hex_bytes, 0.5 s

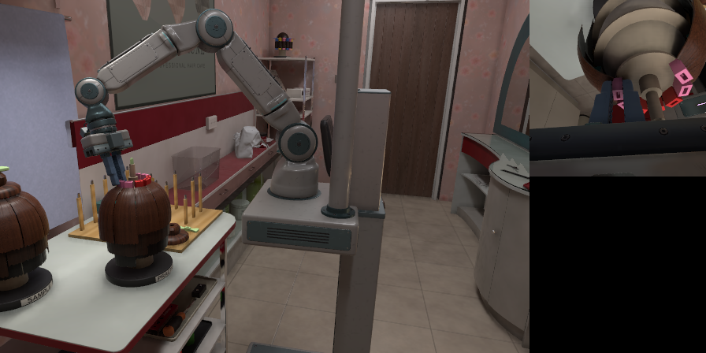R -366 284 955, 28 94 -18, 54 0 84, 12. Base. Camera 1355, 0 27 96, 100 -2 0

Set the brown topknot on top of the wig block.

80B7FE7FD80980081BC23800800800
